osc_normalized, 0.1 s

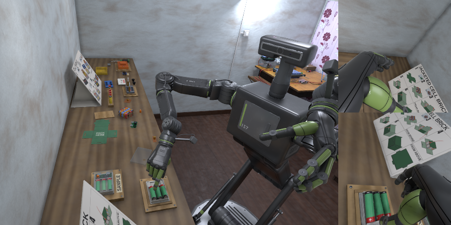R 508 -93 89, 20 13 -97, 78 58 23, 48, tips 15 4 124, 15 90 125, 6 44 74, -10 41 66, -22 39 59. L 475 260 475, 79 -39 -48, -39 -91 10, 96, tips 15 12 123, 21 -106 124, 4 -106 125, -13 -107 122, -28 -104 102. Base. Camera 871 390 755, -53 -68 -51, -81 57 8

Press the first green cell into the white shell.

[0.003, -0.002, 0.001, 0.010, 0.000, 0.001, 0.00, 0.000, 0.000, 0.000, 0.000, 0.000, 0.000, 0.000, 0.000, 0.000, 0.000, 0.000, 0.000, 0.000, 0.000, 0.000, 0.000, 0.000, 0.000, 0.000, 0.000, 0.000, -1.00, 0.000, 0.000, 0.000, 0.000, 0.000, 0.000, 0.000, 0.000, 0.000, 0.000, 0.000, 0.000, 0.000, 0.000, 0.000, 0.000, 0.000, 0.000]
